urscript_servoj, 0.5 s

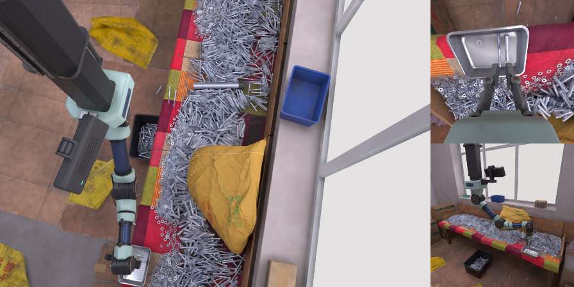R joints -12 39 62 0 -101 -76, 545 113 95, 0 0 -100, -100 4 0, 14. Torso joints 14. Base. Camera 339 441 1835, -22 -4 -97, -18 98 0
servoj([-0.2032, 0.6812, 1.0894, 0.0002, -1.7694, -1.3236])
rq_move(218)
set_torso([0.014])
set_base([0.000, 0.000, 0.0000])

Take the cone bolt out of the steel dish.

servoj([-0.1348, 0.7109, 0.8326, -0.0003, -1.5438, -1.3817])
set_base([0.000, 0.000, -0.0001])
